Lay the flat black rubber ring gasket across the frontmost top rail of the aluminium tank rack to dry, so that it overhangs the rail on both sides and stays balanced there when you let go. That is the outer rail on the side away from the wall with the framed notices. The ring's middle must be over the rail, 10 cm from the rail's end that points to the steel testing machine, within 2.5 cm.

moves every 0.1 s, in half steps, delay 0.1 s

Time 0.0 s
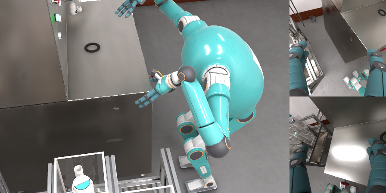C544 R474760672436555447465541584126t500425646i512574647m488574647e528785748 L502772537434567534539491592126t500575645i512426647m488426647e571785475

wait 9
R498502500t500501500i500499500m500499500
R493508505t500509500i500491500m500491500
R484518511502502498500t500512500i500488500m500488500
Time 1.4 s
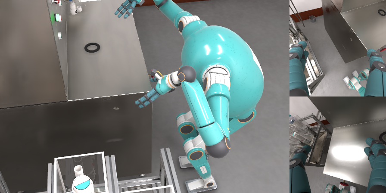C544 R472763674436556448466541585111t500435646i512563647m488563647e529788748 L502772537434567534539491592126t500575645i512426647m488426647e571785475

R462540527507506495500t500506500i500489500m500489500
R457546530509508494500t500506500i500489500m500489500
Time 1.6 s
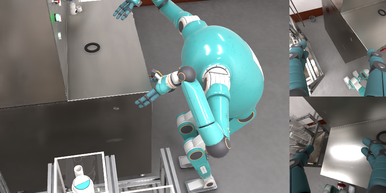C544 R468767676436558450468539586101t500440646i512557647m488557647e530790748 L502772537434567534539491592126t500575645i512426647m488426647e571785475

R455548533511510492500t500506500i500488500m500488500
R454550537513510492500t500507500i500489496m500489496
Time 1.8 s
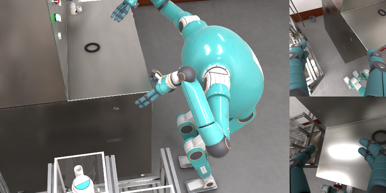C544 R463772680436562454472537588091t500443646i512551647m488551647e530790748 L502772537434567534539491592126t500575645i512426647m488426647e571785475

R452552539513510492500t500508499i500489491m500489491
R452554539513510492500t500509500i500487485m500487485
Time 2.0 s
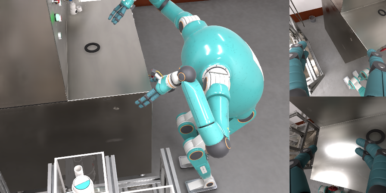C544 R458778684437566459476534591079t500447646i512543645m488543645e531790748 L502772537434567534539491592126t500575645i512426647m488426647e571785475

R452554539513512492500t500509497i500488488m500488488
R453554541511512492500t500509493i500489492m500489492
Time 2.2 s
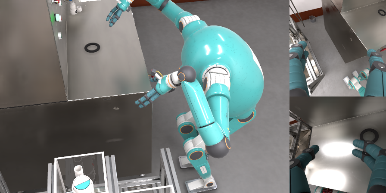C544 R454782687438569463480531593068t500451645i512536638m488536638e531790748 L502772537434567534539491592126t500575645i512426647m488426647e571785475

R453556541511510492500t500509489i500492497m500492497
R453558541513510492500t500512487i500496499m500496499
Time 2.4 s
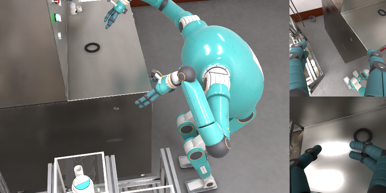C544 R447790693439573470486527595052t500459641i512528631m488528631e531789748 L502772537434567534539491592126t500575645i512426647m488426647e571785475

R455556541513512494500t500511491i500497500m500497500
R457554540513512494500t500508495
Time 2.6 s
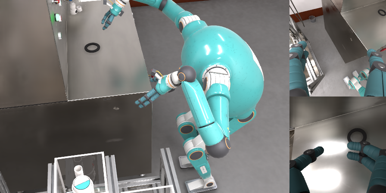C544 R442796697440577476490523597042t500467633i512525631m488525631e531788748 L502772537434567534539491592126t500575645i512426647m488426647e571785475

R458554538513510492500t500506498
R462554535513510492500t500496503i500498499m500498499
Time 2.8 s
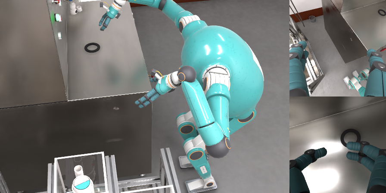C544 R437803702442579482495519598036t500471630i512524631m488524631e529786748 L502772537434567534539491592126t500575645i512426647m488426647e571785475

R464552535513510492500t500503500i500499500m500499500e480498491
R467550532511510492500i500501500m500501500e475506488
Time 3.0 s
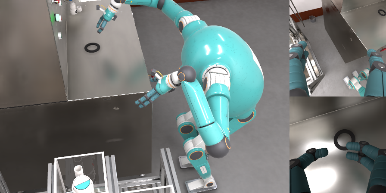C544 R433809706444582488499514599036t500471631i512523630m488523630e527785747 L502772537434567534539491592126t500575645i512426647m488426647e571785475

R470550528511512492500i500501500m500501500
R472550525513512492500
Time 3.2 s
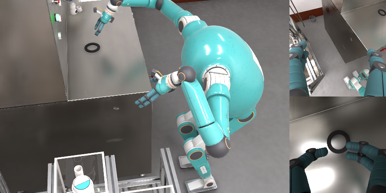C544 R430814709446584493503510599033t500474630i512524630m488524630e524786746 L502772537434567534539491592126t500575645i512426647m488426647e571785475

R475546521513510492500
R479542518513510492500
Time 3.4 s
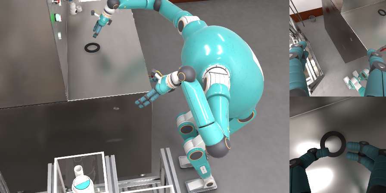C544 R427820712449586499507505600032t500475630i512524630m488524630e521787744 L502772537434567534539491592126t500575645i512426647m488426647e571785474

R484540515513510492500
R486538513511510494500
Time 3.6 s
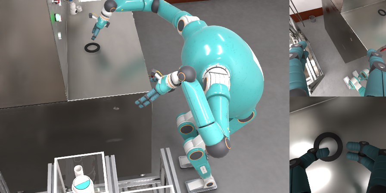C544 R425824714452588505511500599032t500475630i512524630m488524630e518789742 L502772537434567534539491592126t500575645i512426647m488426647e571785474

R489534508511510494500
R491528508511508494500
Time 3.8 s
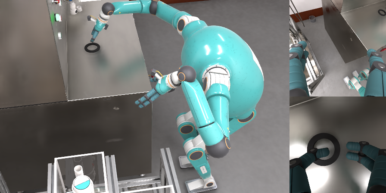C544 R423828715455588510515496599032t500475630i512524630m488524630e516791740 L502772537434567534539491592126t500575645i512426647m488426647e571785475

R494522503509506494500
R496518503505506495500
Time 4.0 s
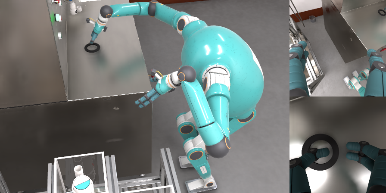C544 R423831716457589515517492598032t500475630i512524630m488524630e514792738 L502772537434567534539491592126t500575645i512426647m488426647e571785475

R498512500504504497500
R498506502
